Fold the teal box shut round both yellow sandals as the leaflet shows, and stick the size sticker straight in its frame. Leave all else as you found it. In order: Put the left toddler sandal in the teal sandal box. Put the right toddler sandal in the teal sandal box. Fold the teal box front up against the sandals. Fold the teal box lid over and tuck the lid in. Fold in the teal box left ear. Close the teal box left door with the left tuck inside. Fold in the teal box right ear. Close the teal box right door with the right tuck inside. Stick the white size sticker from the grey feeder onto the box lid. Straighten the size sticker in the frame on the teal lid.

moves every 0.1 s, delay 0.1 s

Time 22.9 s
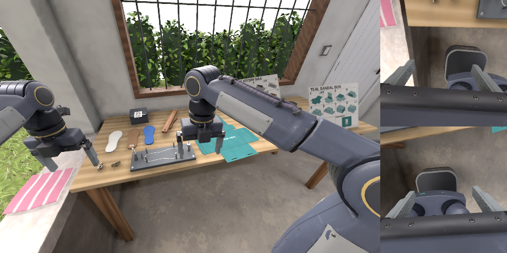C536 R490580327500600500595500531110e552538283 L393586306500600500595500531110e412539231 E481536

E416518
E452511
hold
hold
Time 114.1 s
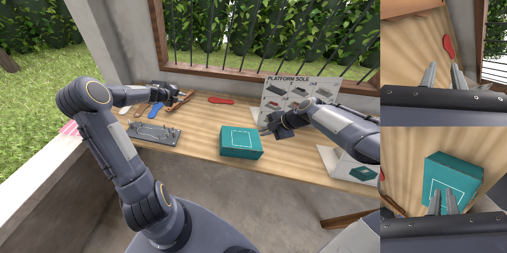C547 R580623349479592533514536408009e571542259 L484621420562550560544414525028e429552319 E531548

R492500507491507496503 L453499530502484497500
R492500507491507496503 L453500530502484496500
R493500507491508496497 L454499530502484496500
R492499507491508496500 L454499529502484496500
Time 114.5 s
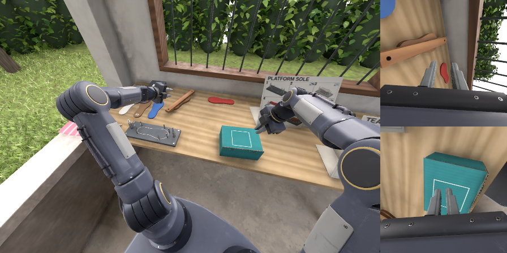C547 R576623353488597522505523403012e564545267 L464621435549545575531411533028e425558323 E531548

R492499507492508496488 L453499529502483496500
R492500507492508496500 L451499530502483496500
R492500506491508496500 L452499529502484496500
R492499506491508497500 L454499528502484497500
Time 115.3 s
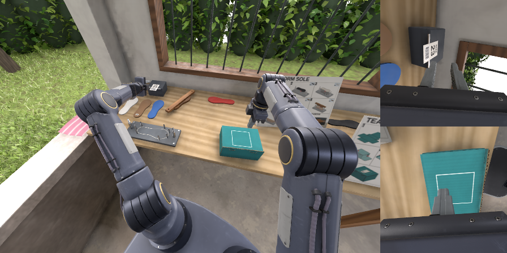C548 R570623358500600500485500401000e555556281 L428622458518538591507407537028e424569332 E531548

hold
hold
hold
R501499498 L502498498
hold
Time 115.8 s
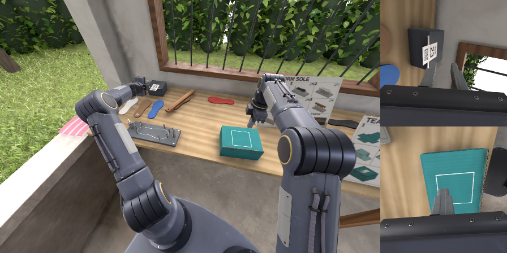C548 R571623358500600500485500401000e555556282 L428621458517537591507407537028e424569332 E531548

hold
L501499499
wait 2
L501508501
L502518505
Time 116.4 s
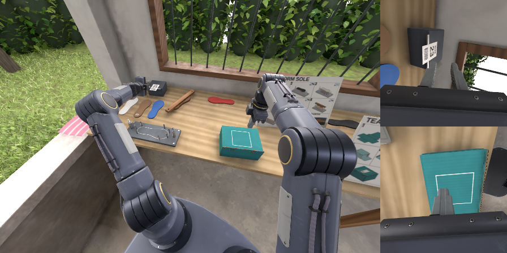C547 R571623358500600500485500401000e555556282 L429623458518537591507407537028e423570333 E531548

L502522507
L502521506
R501499498 L502521505500500500500
L501520506
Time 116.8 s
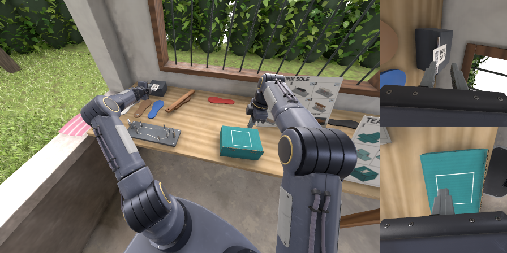C548 R571623358500600500485500401000e555556281 L429633462518538591507407537028e421579336 E531548

L502515507
L503511508
L503505509
L502500510
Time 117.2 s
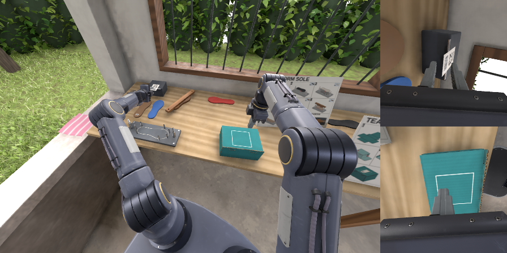C548 R571623358500600500485500401000e556556281 L430639466518538591507407537028e423584341 E531548

L502497510
L503497509
L503497505
hold
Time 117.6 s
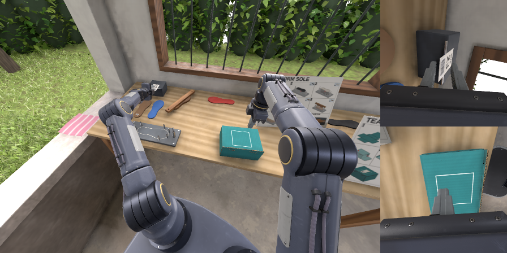C548 R571623358500600500485500401000e555556281 L431638470518538591507407537028e428586344 E531548

hold
L500499498500500500472
hold
hold
L500498499
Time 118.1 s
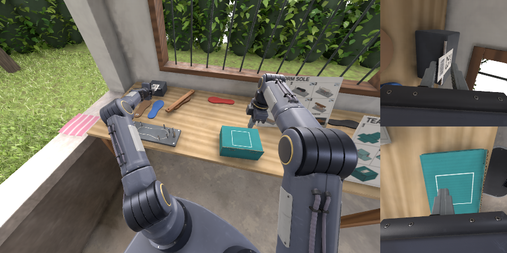C548 R571623358500600500485500401000e555556281 L431638470518538591507407537015e428586344 E531548

hold
hold
hold
hold
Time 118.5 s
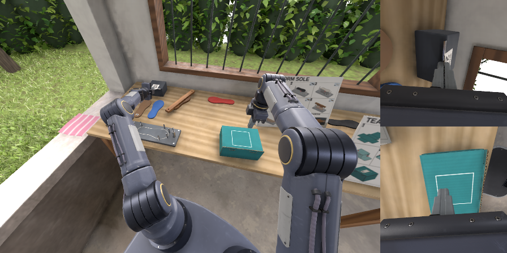C548 R571623358500600500485500401000e555556281 L431638470518538591507407537000e429586344 E531548

hold
hold
L499499498
hold
hold
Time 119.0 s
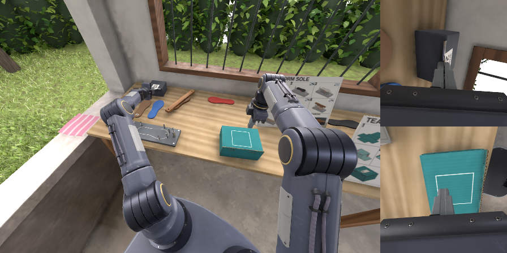C548 R571623358500600500485500401000e555556281 L431638470518538591507407537000e428586344 E531548

L500491496
L500483495
L501473495
L503471494
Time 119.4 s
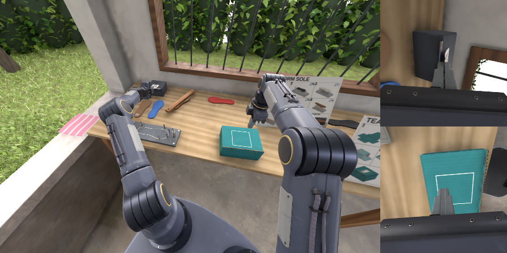C548 R571623358500600500485500401000e555556281 L431634469518538591507407537000e429581343 E531548

L513476485
L524484477
L527491475501500500500
L524498478
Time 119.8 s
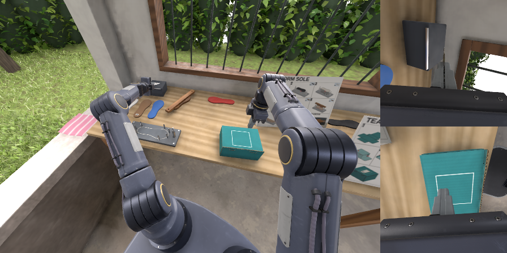C548 R571623358500600500485500401000e555556281 L437625462518537591507407537000e425572335 E531548

L522501479
L526501477
L533498471e472518486
L539497465e480513488
